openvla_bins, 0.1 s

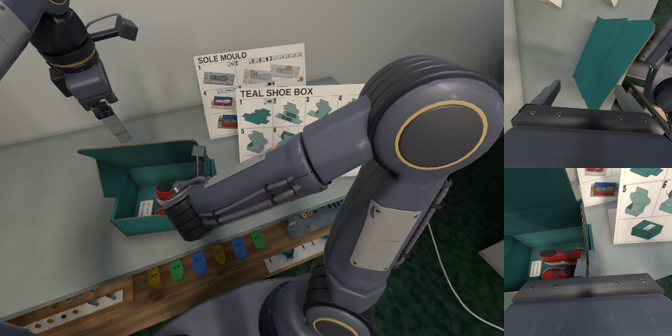R -117 34 579, -10 -16 98, 99 -7 9, 2. L -270 -105 452, -3 49 87, 48 77 -42, 104. Base. Head -21 50. Camera 630, 0 -64 -77

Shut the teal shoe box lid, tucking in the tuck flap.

128 128 128 128 128 128 1 128 131 130 131 129 129 241 128 128 128 128 128
